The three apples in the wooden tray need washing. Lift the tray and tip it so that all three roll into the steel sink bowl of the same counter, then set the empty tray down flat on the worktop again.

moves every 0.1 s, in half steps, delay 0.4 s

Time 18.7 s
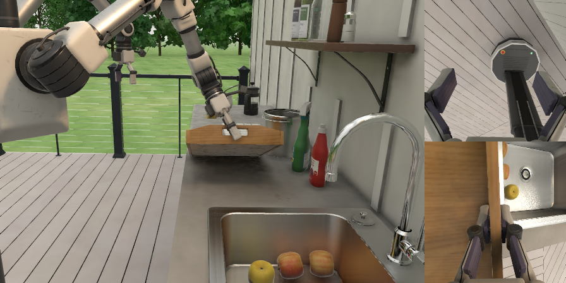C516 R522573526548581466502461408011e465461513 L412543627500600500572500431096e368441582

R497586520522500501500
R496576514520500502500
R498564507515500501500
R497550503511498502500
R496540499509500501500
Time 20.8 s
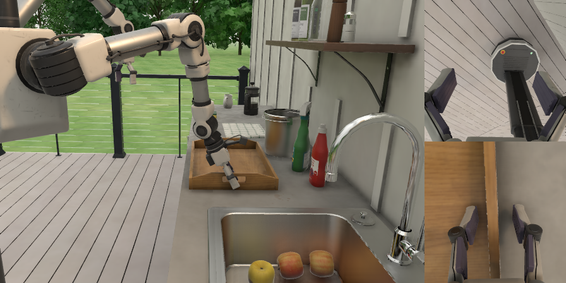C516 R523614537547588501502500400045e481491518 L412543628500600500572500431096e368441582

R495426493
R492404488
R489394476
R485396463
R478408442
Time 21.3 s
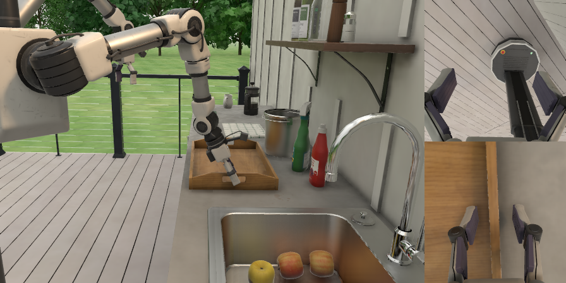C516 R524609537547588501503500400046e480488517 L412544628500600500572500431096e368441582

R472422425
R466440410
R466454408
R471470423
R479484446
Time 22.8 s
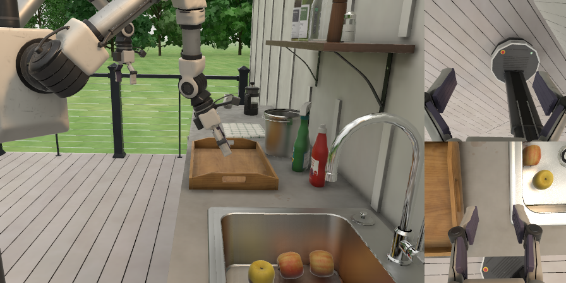C516 R514577512547588501502500400046e479454488 L412543628500600500572500431096e368442582

hold
hold
hold
hold
hold
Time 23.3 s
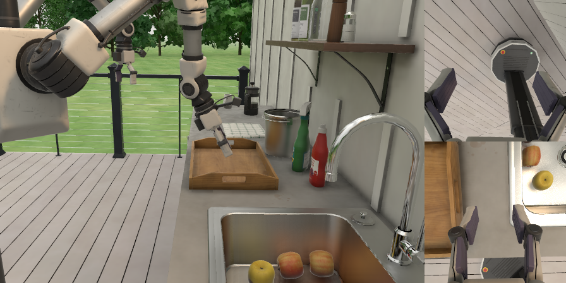C516 R515578511547588501503500400046e480454488 L412543628500600500572500431096e368442582

hold
hold
hold
hold
hold
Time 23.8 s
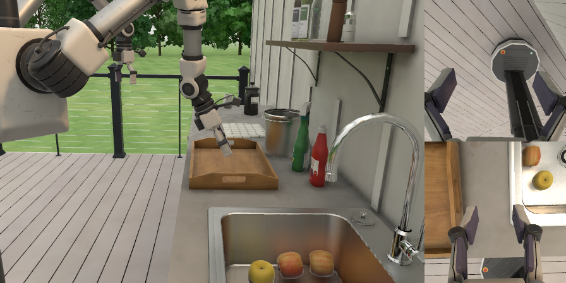C516 R515577511547588501502500400046e480454488 L412543628500600500572500431096e368442582

hold
hold
hold
hold
hold
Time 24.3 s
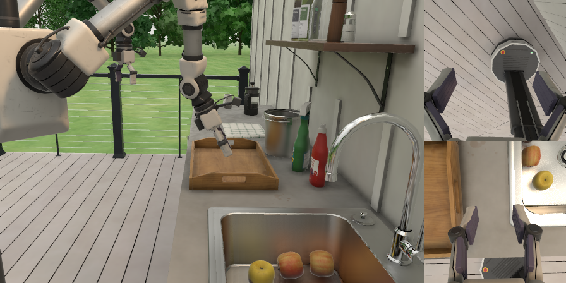C516 R515577511547588501502500400046e480454488 L412543628500600500572500431096e368442582

done
